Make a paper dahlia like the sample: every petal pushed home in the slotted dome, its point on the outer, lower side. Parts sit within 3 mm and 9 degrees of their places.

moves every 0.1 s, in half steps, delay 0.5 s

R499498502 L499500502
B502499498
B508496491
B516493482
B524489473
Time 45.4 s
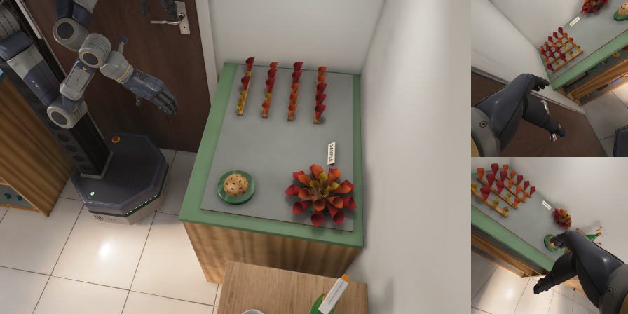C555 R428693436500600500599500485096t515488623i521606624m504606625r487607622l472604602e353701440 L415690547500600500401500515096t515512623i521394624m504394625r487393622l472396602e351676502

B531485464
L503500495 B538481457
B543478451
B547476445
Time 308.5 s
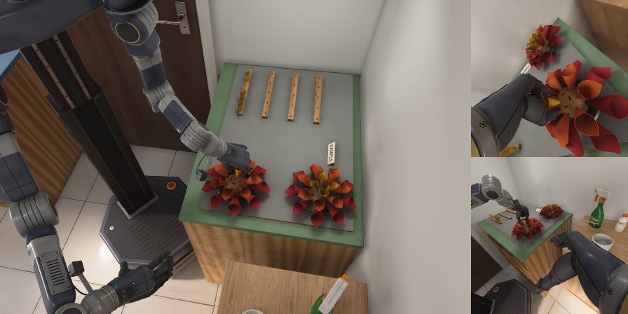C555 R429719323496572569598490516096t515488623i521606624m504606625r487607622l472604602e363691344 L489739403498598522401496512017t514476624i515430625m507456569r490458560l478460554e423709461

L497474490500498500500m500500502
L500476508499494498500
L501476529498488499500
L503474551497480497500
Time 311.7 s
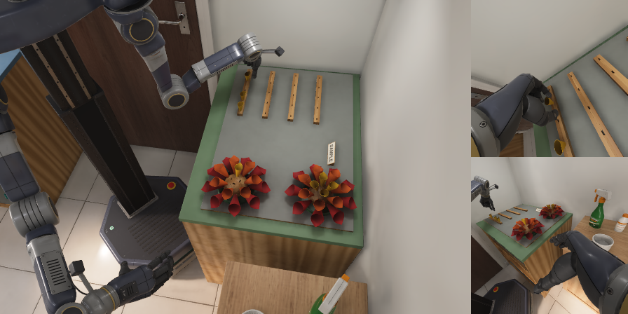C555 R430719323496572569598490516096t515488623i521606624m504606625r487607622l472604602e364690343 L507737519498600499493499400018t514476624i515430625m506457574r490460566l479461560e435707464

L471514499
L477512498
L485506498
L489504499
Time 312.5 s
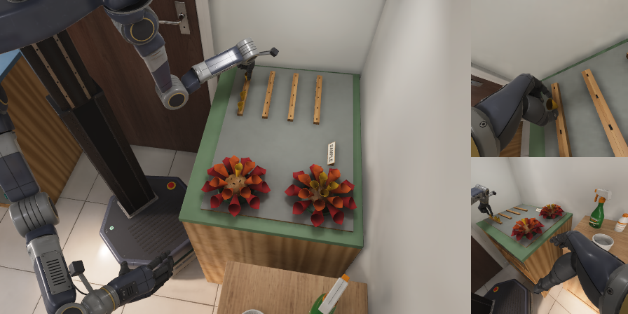C555 R429719323496572569598490516096t515488623i521606624m504606625r487607622l472604602e364690343 L499747527499600499508499400018t514476624i515430625m506457574r490460566l479461560e433708463

hold
hold
L498500499
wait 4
Le507500494
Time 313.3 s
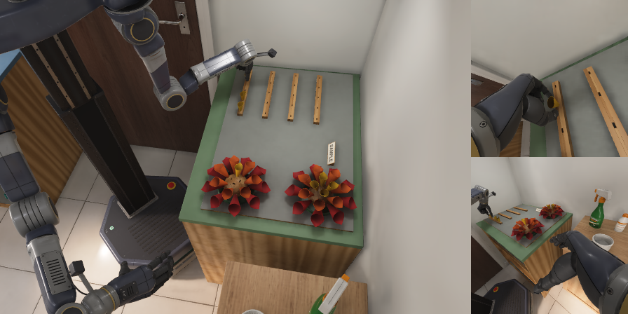C555 R430719323496572569598490516096t515488623i521606624m504606625r487607622l472604602e364690343 L498748527499600499508499400018t514476624i515430625m506457574r490460566l479461560e432708462

hold
L498498501e509500487
Le512500482
hold
L499498502e511498487
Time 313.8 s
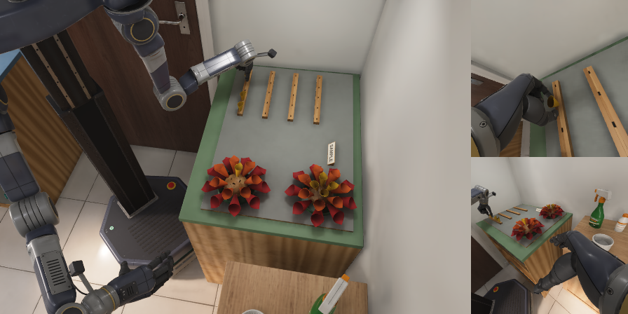C555 R430719323496572569598490516096t515488623i521606624m504606625r487607622l472604602e364690343 L498748526499600499508499400018t514476624i515430625m506457574r490460566l479461560e432708462

Le514498482
Lt500495500i500505500
L500498500
Li500506500
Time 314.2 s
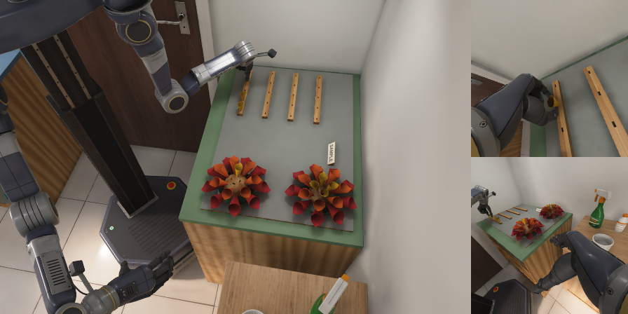C555 R430719323496572569598490516096t515488623i521606624m504606625r487607622l472604602e364691343 L498748526499600499508499400018t514476624i515430625m506457574r490460566l479461560e434708459

Lt500496500i500506500
Lt500496500i500506500
Lt500499499i500503499
L500494500t501495499i501506498m500500499r500500499l500500499
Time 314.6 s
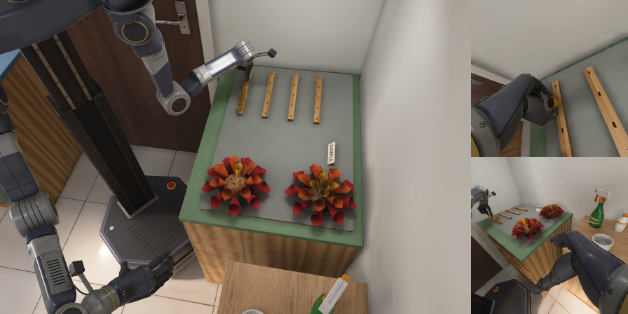C555 R430719323496572569598490516096t515488623i521606624m504606625r487607622l472604602e364691343 L498748526499600499508499400014t515474624i515432626m506457574r490460566l479461560e435708457

L500482500t501491497i501509497m500500497r500500497l501500497
L498472501
L498470499t501490498i501509498m500500497r500500497l501499497
L497472490500504500500t501492498m500500497r500500497l501499497
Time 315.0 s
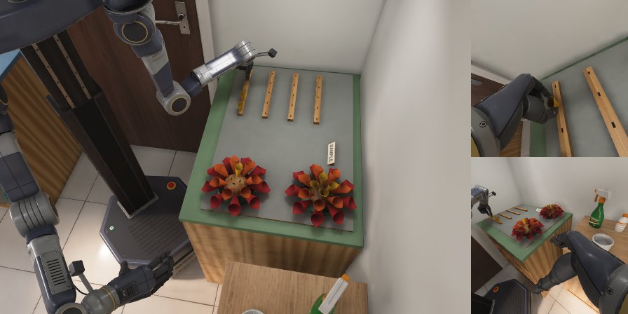C555 R429719323496572569598490516096t515488623i521606624m504606625r487607622l472604602e364691343 L499748526499600499508499400009t514471625i515436626m506457574r490460566l479461560e436708457

L501472479504510499500m500500497
L500474467508518500500m500500497r500500497l500500498
L497472455510526499500
L496472447512532499500m500500497r500499497l500500498
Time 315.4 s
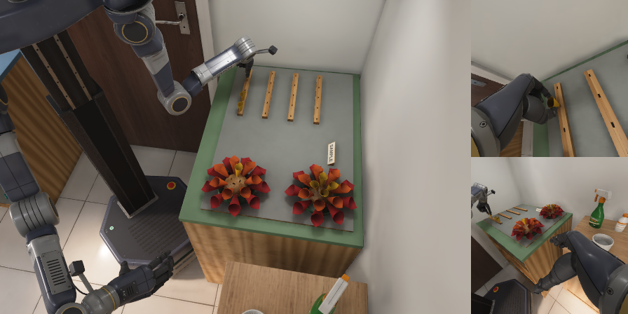C555 R430719323496572569598490516096t515488623i521606624m504606625r487607622l472604602e364691343 L499743526499600499508499400007t515469624i515438625m506456571r490460563l479461557e437708457

L496472445512534499500
L494474446512534499500m500500497r500499498l500499498
L493476442513536501500t500492498i501508497m500500497r500499498
L492476440513536501500
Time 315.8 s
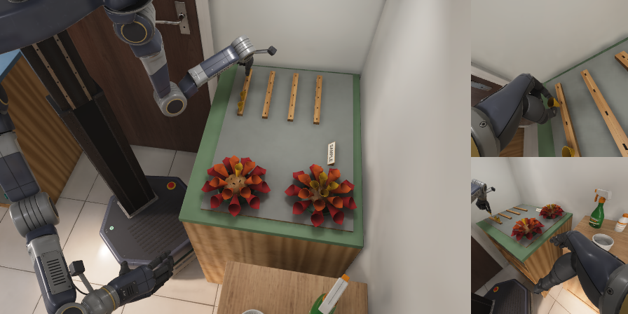C555 R430719323496572569598490516096t515488623i521606624m504606625r487607622l472604602e364691343 L499737519500600505495504400006t515469624i515439625m507456567r490460560l479460554e430708455

L490476437511536501500
L489478435511536501500t501492498i501507498m500499499r499499499l500499499
L489478433511536503500
L488478431509536504500
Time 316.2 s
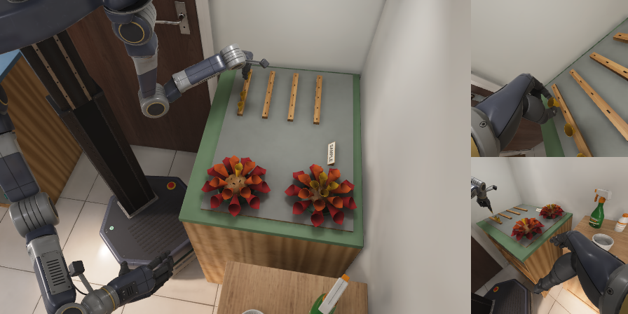C555 R429719323496572569598490516096t515488623i521606624m504606625r487607622l472604602e364691343 L498732509502599513472513405005t515468624i515439625m507456565r490459558l479460552e419708455

L486480431507536504500
L486482431509536504500
L484484432509536504500
L484486432507536504500
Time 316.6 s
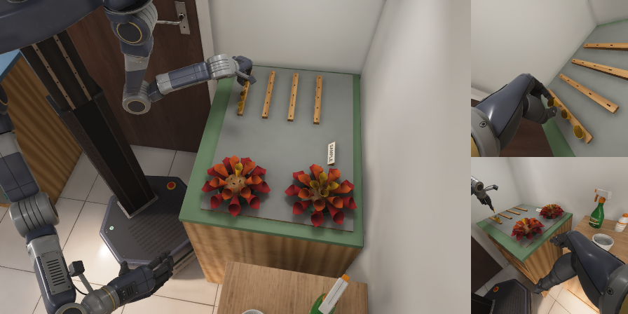C555 R429719323496572569598490516096t515488623i521606624m504606625r487607622l472604602e364691343 L497726494506597522447521418005t515468624i516440625m507456563r490458556l478459551e405706458

L485488434505536505500
L485488436505536505500
L483488436505538505500
L483490436505538505500
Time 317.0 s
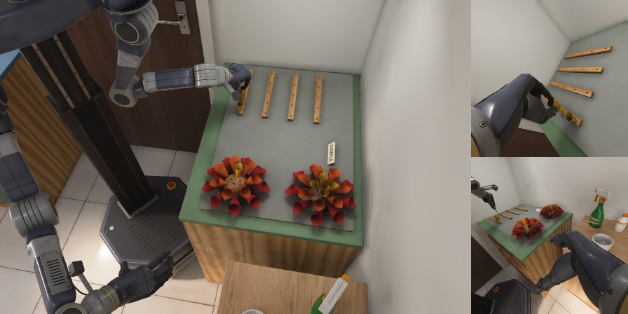C555 R429719323496572569598490516096t515488623i521606624m504606625r487607622l472604602e364691343 L494722479510596527426525438005t515468623i516440625m507455562r490458556l478458551e396703463

L484494440505536505500
L485494442505536505500
L485496442505538505500
L483498444503538503500
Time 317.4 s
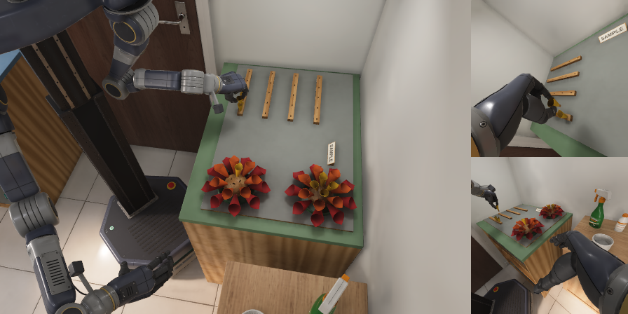C555 R429719323496572569598490516096t515488623i521606624m504606625r487607622l472604602e364691343 L491719464514595529411525462005t515468623i516440625m507455562r490458556l478458551e391700469

L484498448503538503500
L485498450503538503500
L485500452503536503500
L488502454503536503500
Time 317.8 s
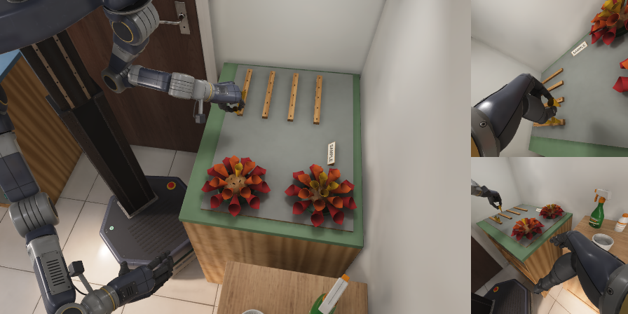C555 R429719323496572569598490516096t515488623i521606624m504606625r487607622l472604602e364691343 L488717450519594529403523490005t515468623i516440625m507455562r490458556l478458551e390698475

L488502456501538504500
L487502458501538504500
L487504460503538503500
L490506461502538501500
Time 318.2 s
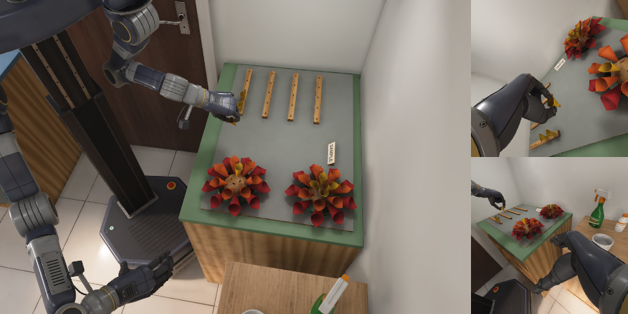C555 R429719323496572569598490516096t515488623i521606624m504606625r487607622l472604602e364691343 L484717436525594525404520522005t515467623i516440625m507455562r490458556l478458551e390696481

L490506463501538502500
L489506468501538504500
L490508470502536501500t502493498r500499500
L492510471502536501500
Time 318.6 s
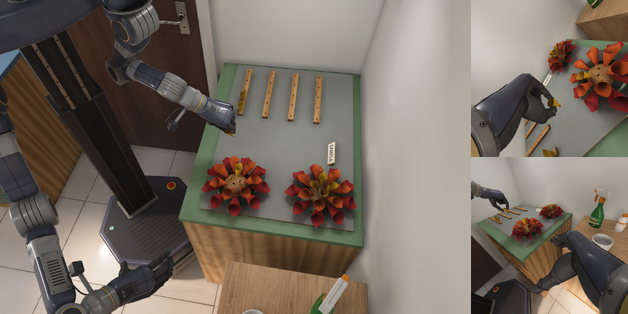C555 R429719323496572569598490516096t515488623i521606624m504606625r487607622l472604602e364691343 L482718427528594520413517546005t515467623i516440625m507455562r490458556l478458551e392696483

L493510473501538502500
L493508475501538502500
L494510477501538502500
L494512479500538500500
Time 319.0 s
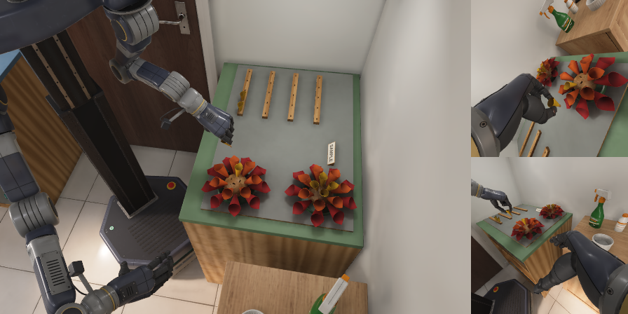C555 R429719323496572569598490516096t515488623i521606624m504606625r487607622l472604602e364691343 L480720418532594512432514572005t515467623i516440625m507455562r490457556l478458551e396697485

L494512479500538500500
L494512479502538499500
L495514481502538499500
L497516482500536500500
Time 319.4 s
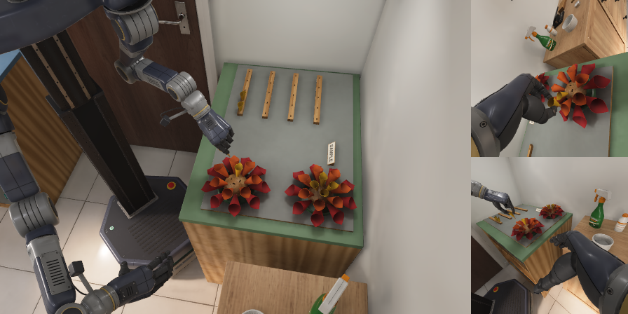C555 R429719323496572569598490516096t515488623i521606624m504606625r487607622l472604602e364691343 L479722412533594505452512587005t516467623i516440625m507455562r490457556l478458551e399698486

L500516484500532500500
L500518485500526500500
L501520489500520500500
L502518493502516499500
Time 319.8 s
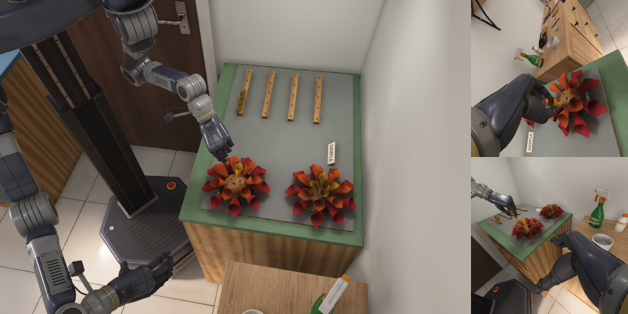C555 R429719323496572569598490516096t515488623i521606624m504606625r487607622l472604602e364691343 L478725407534594496479511597005t516467623i516440625m507455562r490457556l478458551e403700485

L503516495
L504514499
L502510501
L501506502
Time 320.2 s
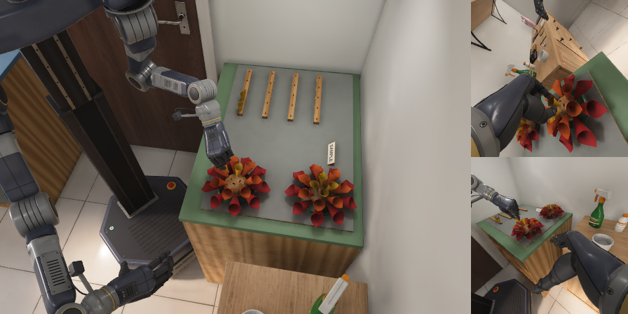C555 R429719323496572569598490516096t515488623i521606624m504606625r487607622l472604602e364691343 L478729402532594489501511599005t516467623i516440625m507455562r490457556l478458551e408703481

hold
hold
hold
hold
